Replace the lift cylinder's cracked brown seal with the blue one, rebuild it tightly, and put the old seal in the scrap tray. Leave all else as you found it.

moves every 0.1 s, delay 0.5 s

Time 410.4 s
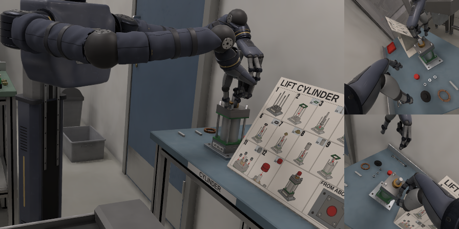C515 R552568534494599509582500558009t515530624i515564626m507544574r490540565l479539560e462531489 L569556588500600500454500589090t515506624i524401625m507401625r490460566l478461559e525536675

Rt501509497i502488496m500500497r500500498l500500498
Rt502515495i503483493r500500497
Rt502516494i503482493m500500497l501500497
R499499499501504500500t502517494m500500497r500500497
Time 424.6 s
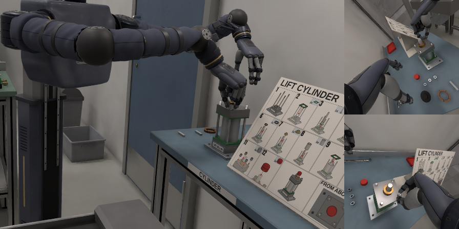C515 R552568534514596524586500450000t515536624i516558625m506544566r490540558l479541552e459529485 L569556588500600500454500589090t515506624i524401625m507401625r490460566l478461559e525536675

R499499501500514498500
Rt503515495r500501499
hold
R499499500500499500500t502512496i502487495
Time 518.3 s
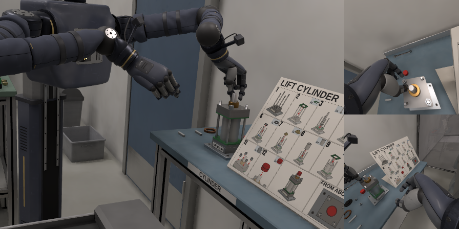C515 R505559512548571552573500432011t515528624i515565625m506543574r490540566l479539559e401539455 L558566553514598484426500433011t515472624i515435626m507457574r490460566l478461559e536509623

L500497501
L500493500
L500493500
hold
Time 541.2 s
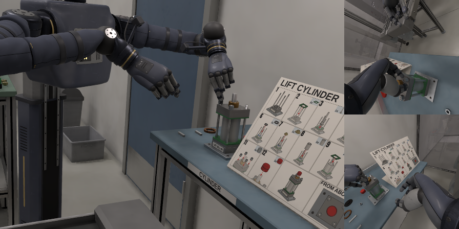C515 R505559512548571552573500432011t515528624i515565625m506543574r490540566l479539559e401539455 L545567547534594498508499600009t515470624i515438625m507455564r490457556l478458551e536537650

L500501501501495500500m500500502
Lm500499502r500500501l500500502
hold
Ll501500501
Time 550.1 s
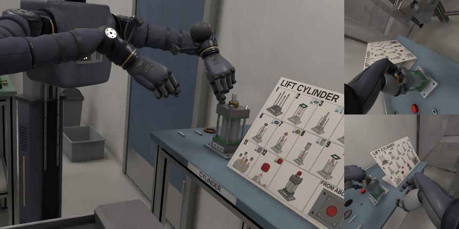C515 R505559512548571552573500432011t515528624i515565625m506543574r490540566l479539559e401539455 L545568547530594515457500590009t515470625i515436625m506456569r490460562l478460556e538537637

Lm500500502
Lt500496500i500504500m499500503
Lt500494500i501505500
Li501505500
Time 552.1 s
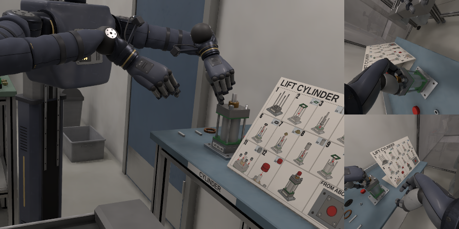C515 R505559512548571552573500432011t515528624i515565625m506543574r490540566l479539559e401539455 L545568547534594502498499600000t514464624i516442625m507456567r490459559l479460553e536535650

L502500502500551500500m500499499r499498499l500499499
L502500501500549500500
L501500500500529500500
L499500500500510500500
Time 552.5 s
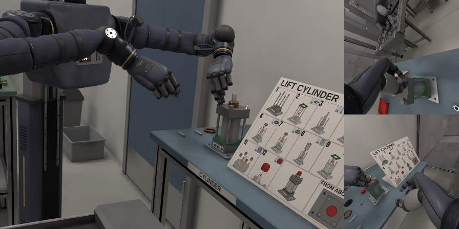C515 R505559512548571552573500432011t515528624i515565625m506543574r490540566l479539559e401539455 L545568547528594480560499580000t515464624i516442625m507456564r490459557l479459551e536538649

hold
hold
L499499500501488500500t502488497i502510497
L498497500501474499500t501497499i501502499
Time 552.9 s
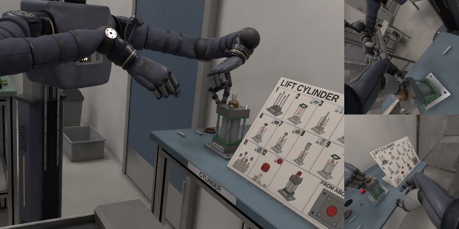C515 R505559512548571552573500432011t515528624i515565625m506543574r490540566l479539559e401539455 L545568547510594467596500529001t515465624i516442625m507456563r490457556l478458551e537540637

L498496500500462499500t500501500i500499500
L498496499499455500500t500502500i499498500e496494536
L498497499499453500500t500503500i499497500e496489531
L498498498500455500500t500504500i499497500
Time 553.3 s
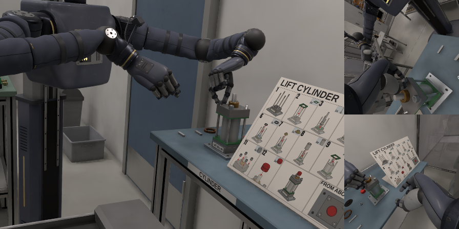C515 R505559512548571552573500432011t515528624i515565625m506543574r490540566l479539559e401539455 L545568547507594466598501522001t515465624i516443625m507455563r490457556l478458550e537540636

L499500497500456500500
L500500497499457499500t501502500m500500501r500501501l500500501e500499498
L499500497499456499500m500501505r500502504l500502504
L499501497500453500500t501500500i500499500m500501504l501503504
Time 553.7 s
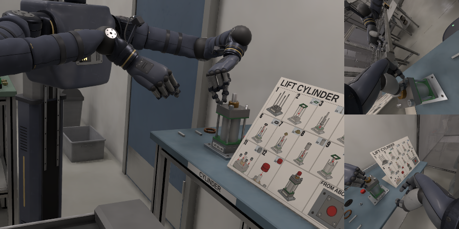C515 R505559512548571552573500432011t515528624i515565625m506543574r490540566l479539559e401539455 L545567547522594475575500566004t514467625i516440625m507455563r490457556l478458550e536539646

L501502497500450500500m500501507r500502506l500501504
L501503497500449499500r500500504l501500502e504498455
L501502498500459499500m499499504r500500504l501500502
L501500499501479499500m499500502r500500502l501500502
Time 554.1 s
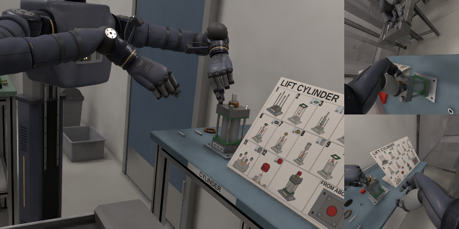C515 R505559512548571552573500432011t515528624i515565625m506543574r490540566l479539559e401538455 L545567547533594495518499598009t514471625i515437625m507455563r490457556l478458551e536536651

L500500500501494499500m500500502r500500502
Lm500500502r500500502l500500502
Lm500500502
L500500500
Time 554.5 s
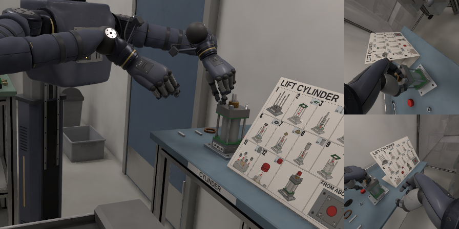C515 R505559512548571552573500432011t515528624i515565625m506543574r490540566l479539559e401538455 L545568547528594517448500585009t515471625i515436625m507457570r490459562l478460555e538536637

Lt500496500i500504500r500501501l501500501
Lt500494500i500505500
Lt500494500i501505500
Lt500495500i501506500
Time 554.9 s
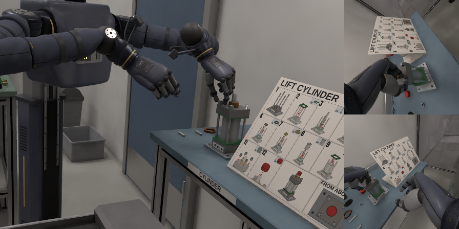C515 R505559512548571552573500432011t515528624i515565625m506543574r490540566l479539559e401539455 L545568547526594523433500574009t515471625i515436625m506457573r490459565l478460558e538536631

Lt500497499i501503499
Lt500491497i501509497m500500499r500500498l500500499
Lt501484494i502515494m500500497r500500497l500500497
Lt502482493i503517493r500500497
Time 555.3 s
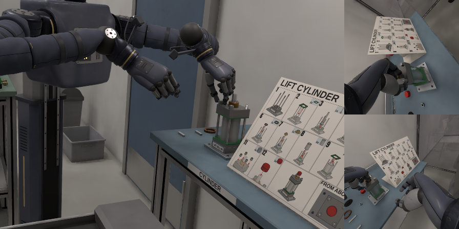C515 R505559512548571552573500432011t515528624i515565625m506543574r490540566l479539559e401539455 L545568547526594523433500574004t515467625i515440626m506457574r490460566l479461559e538536631

L500500500500502500500t501482494m500500497r500500497l501500497
L499500501500517500500m500500497r500500497
L498500502500535500500m500500497r500500497l501499498
L498500503500545501500t503482494m500500497r500500497l500500498
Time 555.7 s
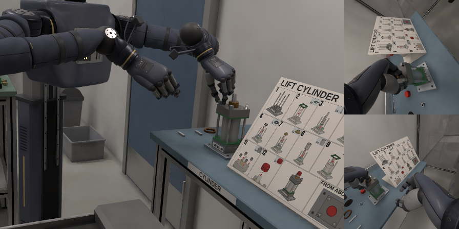C515 R505559512548571552573500432011t515528624i515565625m506543574r490540566l479539559e401539455 L545568547526594523433500574002t515466625i516442626m506457574r490460565l479461559e538536631

L499500503500548501500e496494540
L499500503499548500500t504483494m500500497r500499497l500500498
L500500503499545500500
L500500503500543501500m500500497l500499498
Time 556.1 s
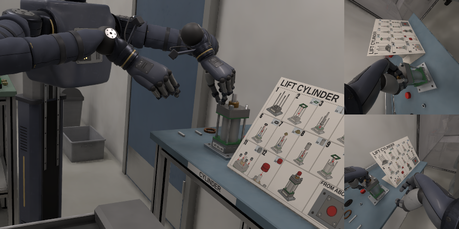C515 R505559512548571552573500432011t515528624i515565625m506543574r490540566l479539559e401539455 L545568547528594520441500581000t514465624i517443625m506457570r490460562l479460555e538536634

L500500502500543501500
L501500502500544500500t504483494m500499498r500499499l500499499
L501500502500547500500
L502500502500552500500
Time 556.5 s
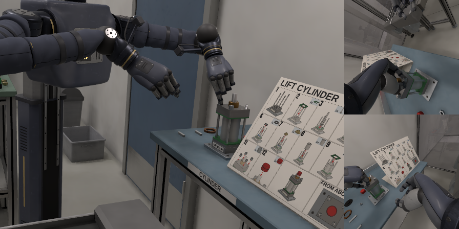C515 R505559512548571552573500432011t515528624i515565625m506543574r490540566l479539559e401539455 L545568547534594495515500599000t514464624i517442625m506457566r490460558l479460553e535535652

L501500501500549500500m500499499r499499499l500499500
L500499501500529500500
hold
hold
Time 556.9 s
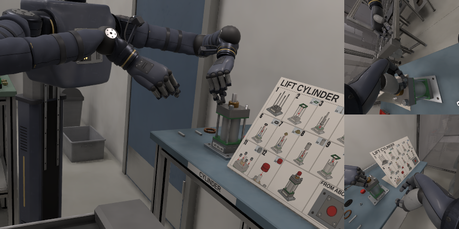C515 R505559512548571552573500432011t515528624i515565625m506543574r490540566l479539559e401539455 L545568547526594478566500575000t515465624i517442625m506456564r490459557l478459551e536538649

L499500501500500500500
Lt504482493i501515494r500499499
hold
L499499500500496499500t503488496i501510497r500499500
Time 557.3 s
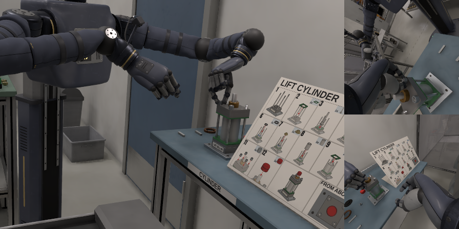C515 R505559512548571552573500432011t515528624i515565625m506543574r490540566l479539559e401539455 L545568547507594466598501521001t515465624i517443625m506455563r490458556l478458551e538540635

L499498500500486499500t501497499i502502499r500501500
L498497500501473500500t500501500i501499500
L498496500501461500500t500502500i501498500
L498496499500454499500t500503500i500497500
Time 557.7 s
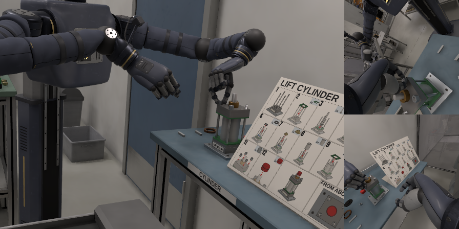C515 R505559512548571552573500432011t515528624i515565625m506543574r490540566l479539559e401539455 L545569547506594466598501520002t515465624i517443625m506455562r490458556l478458551e537540635

L498497499499454499500t500503500i500497500e497488528
L498498498499455500500
L498499497499456500500t500502500m500500501r500500501
L499500497499457500500i499500500m500501505r500500503l500500503e501498496
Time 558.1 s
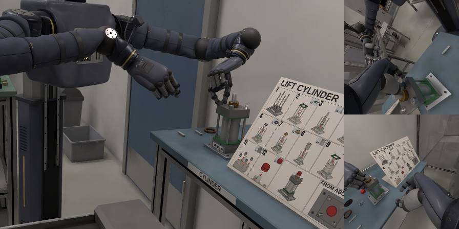C515 R505559512548571552573500432011t515528624i515565625m506543574r490540566l479539559e401539455 L545568547516594471588500547004t515467625i517441625m506455562r490458556l478458551e537540643

L500500497499455500500i498499500m500501506r500501504l501502505
L500501497500452499500m500500506r500501507l501503506
L501502497500450499500m500499504l501502504
L501503497500450499500m500499503r500500504l500500502
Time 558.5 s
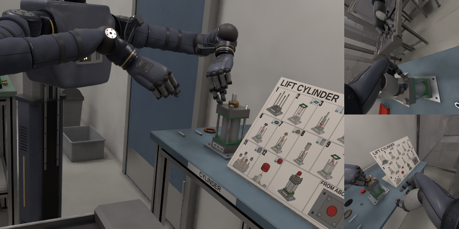C515 R505559512548571552573500432011t515528624i515565625m506543574r490540566l479539559e401539455 L545567547530594485546499589008t515470624i517438625m506455562r490458556l478458551e536536651

L501502498500462499500m500500502r500500502l500500502
L500500499501482499500m500500502r500500502
L500500501501496500500
Lm500500502
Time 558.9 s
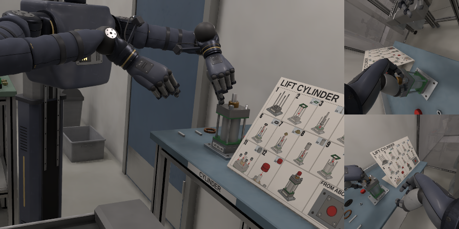C515 R505559512548571552573500432011t515528624i515565625m506543574r490540566l479539559e401539455 L545568547533594507480500598009t515471624i516437625m506456568r490459561l478460556e537535645

Lt500499500m500501502
Lt500495500i500504500
hold
Lt500495500i500505500
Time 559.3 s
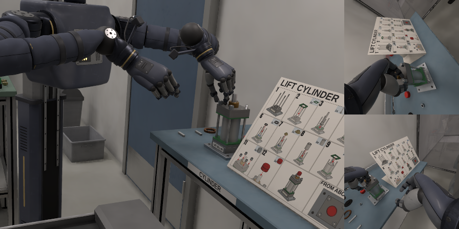C515 R505559512548571552573500432011t515528624i515565625m506543574r490540566l479539559e401539455 L545568546525594522433500574010t515471624i515436625m506455571r490460565l478461559e538535631

Lt500495500i501505500
Lt500499500i500502500
Lt500493498i501507498r500500499
Lt501487495i502513495m500500497r500500497l501500497
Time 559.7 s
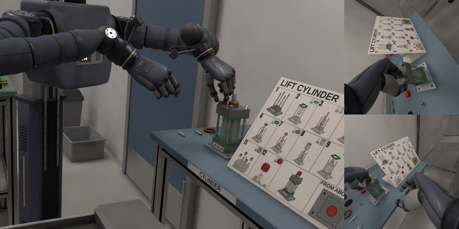C515 R505559512548571552573500432011t515528624i515565625m506543574r490540566l479539559e401539455 L545568547525594523433500574006t515468624i515438625m507456574r490459566l478461559e538535631

Lt502483493i503517493
L500500501500512500500m500500497r500500497
L499500502500531500500t501482494i503517494m500500497r500500497l501500498
L498500503500543500500i503516494m500500497l501499498
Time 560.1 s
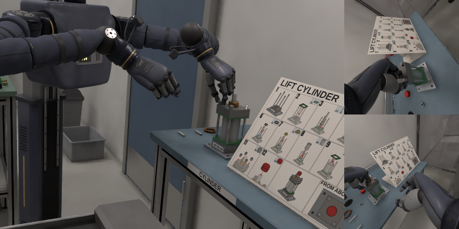C515 R505559512548571552573500432011t515528624i515565625m506543574r490540566l479539559e401539455 L545568547525594523433500574002t515466625i516441626m507456574r490459566l478461559e538535631

L498500503500547500500m500500497r500500497l500500498e496496541
L499500503499548501500t502483494m500500497l500500498
L500500502499546501500m500500497r500499497l500500498
L500500502499544500500
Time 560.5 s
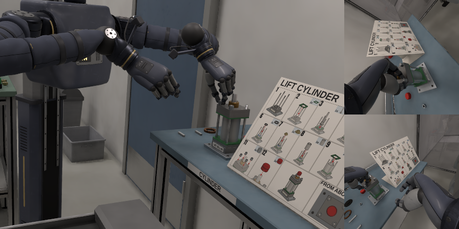C515 R505559512548571552573500432011t515528624i515565625m506543574r490540566l479539559e401539455 L545568547528594520444500583001t515465624i516443625m507456571r490460562l479461556e538535633

L500500502500543500500m500500497r500499498l500499498
L501500502500544501500
L501500502500546501500e502518476
L501500502500550500500m500499499r500499499l500499499
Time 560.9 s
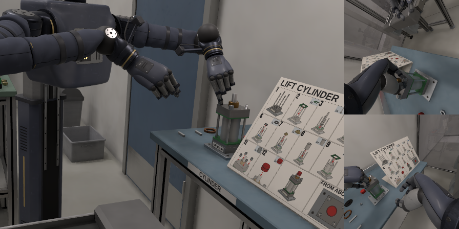C515 R505559512548571552573500432011t515528624i515565625m506543574r490540566l479539559e401539455 L545568547534594497510499600000t515464624i516442626m507456567r490460559l479460554e536535649

L502501501500552500500
L501500500500536500500
L499500500500514500500
hold
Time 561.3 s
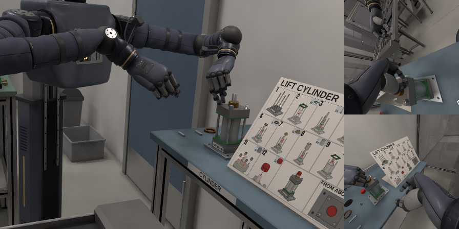C515 R505559512548571552573500432011t515528624i515565625m506543574r490540566l479539559e401539455 L545568547523594475575500566001t515464624i516442626m507456564r490459557l478459552e536540647

hold
L498499500501488499500t502486495i501513495r500499499
L498498500501475499500t501495499i500505499r500499500
L498496500500463499500t500501500i500499500r500501500
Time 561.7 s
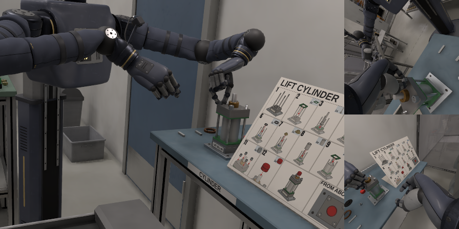C515 R505559512548571552573500432011t515528624i515565625m506543574r490540566l479539559e401539455 L545569547506594466598501521001t515465624i517442625m507455563r490458556l478458551e537542635

L498495499500454499500t500502500i500498500r500501500
L498496498500452500500t500503500i500497500
L498498498499454500500t500504500i500497500e498488520
L499499498499455499500
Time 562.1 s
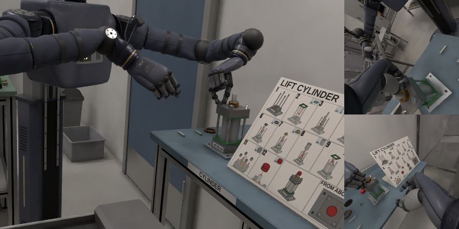C515 R505559512548571552573500432011t515528624i515565625m506543574r490540566l479539559e401539455 L545568547510594468595500532002t515465624i516443625m507455563r490457556l478458551e537542636

L499500498499456499500m500500501r500500501l500500501e500503497
L499500497499455500500i500499500m500502504r500502503l500501504
L500502497500452500500i499499500m500503505r500501506l501503504
L501502497500450500500m500500505r500501504l501502505
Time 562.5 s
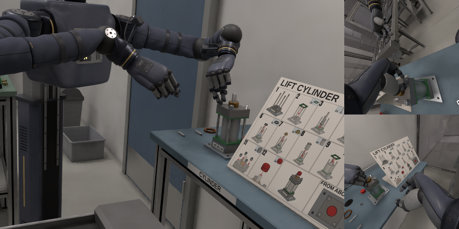C515 R505559512548571552573500432011t515528624i515565625m506543574r490540566l479539559e401539455 L545567547528594482555499584006t514468625i516439626m507455563r490458556l478458551e536541648

L501503497500450499500m500500504l500500503e503496454
L501502497500461499500r499499504l500500503
L500500499501481499500m499500502
L500500501m499500502l501501502
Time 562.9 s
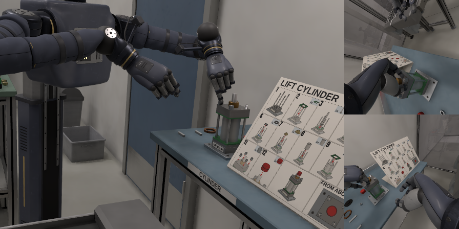C515 R505559512548571552573500432011t515528624i515565625m506543574r490540566l479539559e401539455 L545568547533594507481500598009t514470625i516437626m507457566r491460559l478460554e536540645

L500500501500499500500m500500502r500500502
Lm500500502r500501501l500500501
Lm500500502
Lt501494500i501506500m500500502
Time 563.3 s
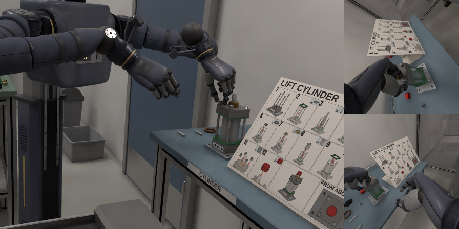C515 R505559512548571552573500432011t515528624i515565625m506543574r490540566l479539559e401539455 L545568546525594522434501575009t514471625i515436626m507457570r490459563l478461558e538539632

hold
L500500501i501507500
Lt500498499i500503499
Lt500493498i501509497m500500499r500500499l501500499
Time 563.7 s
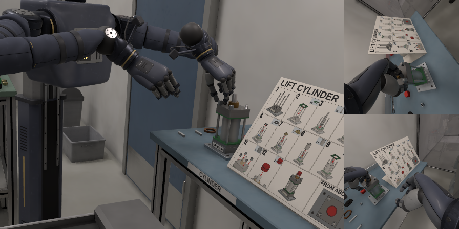C515 R505559512548571552573500432011t515528624i515565625m506543574r490540566l479539559e401539455 L545568547525594522433500574009t514471625i515436626m506457573r490460566l478461559e538539630

Lt501486495i502515494m500500497r500500497l501500497
Lt501483494i503518493
Lm500500497r500500497l501499497
L499500501500511500500t501483494m500500497r500500497l501499497
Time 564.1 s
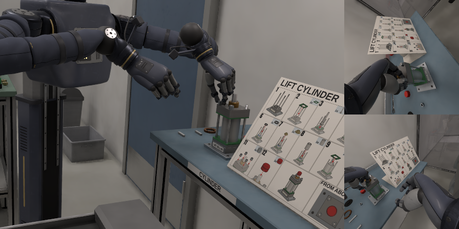C515 R505559512548571552573500432011t515528624i515565625m506543574r490540566l479539559e401539455 L545568547525594522433500574003t515467625i516440626m506457574r490460566l478461559e538539630

L499500502501529500500m500500497
L499500503500542500500m500500497r500500497l500500498e498498540
L499500503500547500500e497495541
L499500503499548500500m500500497r500499497l500500498e496493536
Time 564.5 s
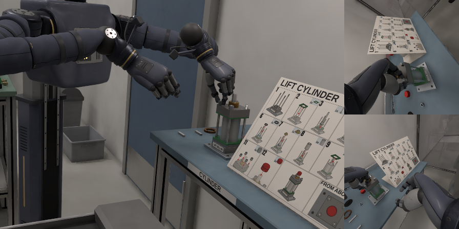C515 R505559512548571552573500432011t515528624i515565625m506543574r490540566l479539559e401539455 L545569547525594522433500574001t515465624i516442625m507457571r490460563l479461557e538539631

L500500503499546501500
L501500503500544501500t503484494m500500497r500499498l500499498
L501500503500544500500
L501500502499544500500
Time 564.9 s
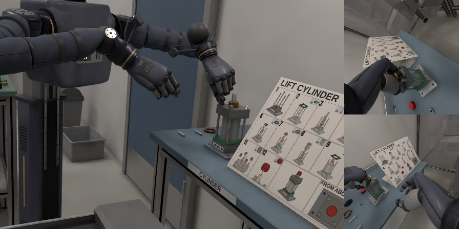C515 R505559512548571552573500432011t515528624i515565625m506543574r490540566l479539559e401538455 L545569547533594510473499596001t514465624i516442625m507457568r490460560l479460554e537539641

L501500502500544501500m500499498r500499499l500499499
L502500502500549501500
L502500501500553500500
L501500501500538500500
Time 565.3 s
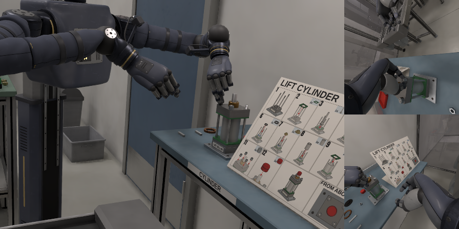C515 R505559512548571552573500432011t515528624i515565625m506543574r490540566l479539559e401539455 L545569547531594484547499588001t515465624i516442625m507456564r490459557l478459551e535538651

L500499500500516500500
hold
hold
L499499500501488499500t502485495i503514495r500499500
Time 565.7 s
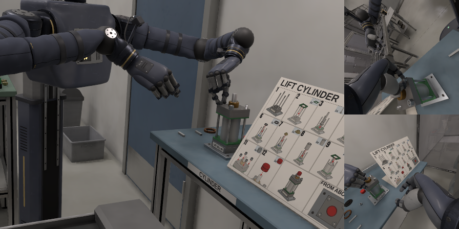C515 R505559512548571552573500432011t515528624i515565625m506543574r490540566l479539559e401539455 L545569547511594468594500534001t515465624i516442625m507455563r490458556l478458551e537541638

L498498500501475499500t501494498i501506498
L498496500500463500500t500501500i500499500r500501500
L498495499499455500500t501502500i499498500r500501500
L498496499499453500500t500503500i499497500
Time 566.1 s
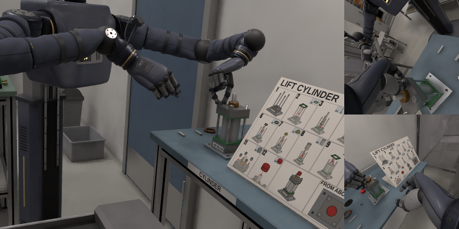C515 R505559512548571552573500432011t515528624i515565625m506543574r490540566l479539559e401539455 L545569547506594466598501521002t515466624i516443625m507455563r490458556l478458551e537541634

L498498498500454500500t500504500i499497500
L499500498500455500500t500502500
L499500497499456499500m500500501e500502497
L499500497499455500500i500498500m500500502r500502503l500501503
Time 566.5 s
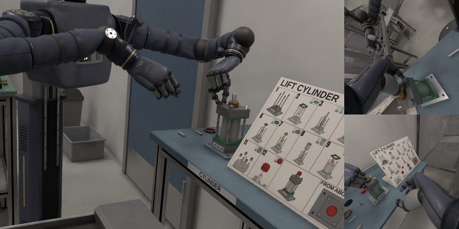C515 R505559512548571552573500432011t515528624i515565625m506543574r490540566l479539559e401539455 L545568547520594473581500559004t515467624i516441626m507455563r490458556l478458551e537541642

L500502497500452500500m500501507r500501506l501503504
L501503497500450500500m500501504r500501505l501502506
L501503497500449500500m499501507l500501503e504495456
L501502498500461499500m499500505r500500502l500500502
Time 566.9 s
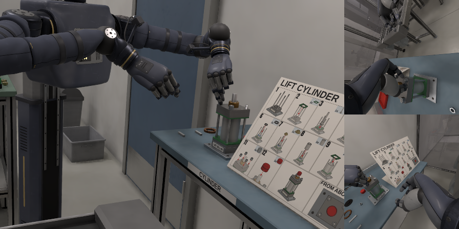C515 R505559512548571552573500432011t515528624i515565625m506543574r490540566l479539559e401539455 L545567547533594492525499597008t515470624i515438626m507455563r490458556l478458551e535538651

L500500499501481499500m500500505r500500502l500500502
hold
Lm500500502r500500502
Lr500500502l501500502
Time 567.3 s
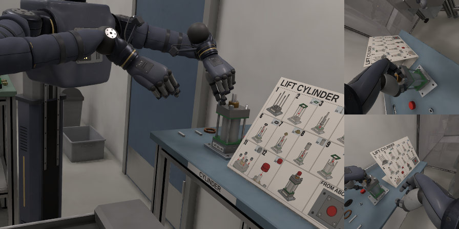C515 R505559512548571552573500432011t515528624i515565625m506543574r490540566l479539559e401539455 L545568547529594515455500589009t515470624i515436626m507457568r490460561l479461556e537540641

hold
Lt500497501i500505500r500500502
Lt500496501i500506500
Lt500496500i500506500
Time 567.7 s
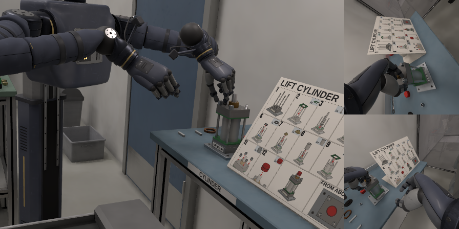C515 R505559512548571552573500432011t515528624i515565625m506543574r490540566l479539559e401539455 L545568547525594522433500574009t515470624i515436626m507457573r490460564l478461558e538539631

Lt500494500i500503500
Lt500496499i501505499
Lt501490497i502511496m500500498r500500498l500500499
Lt501484494i503518493m500500497r500500497l500500497
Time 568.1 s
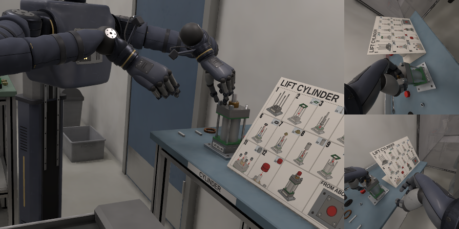C515 R505559512548571552573500432011t515528624i515565625m506543574r490540566l479539559e401539455 L545569547525594523433500575006t515469625i515438626m506457574r490460566l479461560e538539631

Lt501482493i503519492m500500497
L500500501500503500500t501488496i502513496m500500497r500500497l501500497
L499500501500519500500t501492498i502508498m500500497r500500497l501499497
L499500502500537500500i501508498m500500497
L499501504500547500500t501491497i501509497m500500497r499500497l500500498e497499544
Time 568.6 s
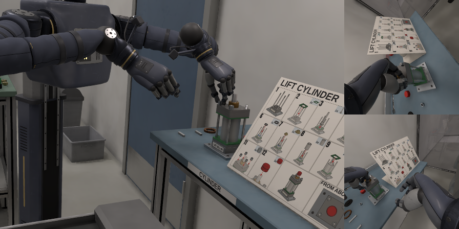C515 R505559512548571552573500432011t515528624i515565625m506543574r490540566l479539559e401539455 L545569547525594523433500575001t515465625i516441626m506457573r491460565l479461559e538538631

L499501504500550500500t501488496i501511496m500500497r499500497l500500498e496496540
L499501503499548501500t501488496i502513495m500500497l500500498e495496531
L500501503499545501500t501487495i503515494m500500497r500499498l500499498
L501501503500543501500t502485495i503515494m500500497r500499498
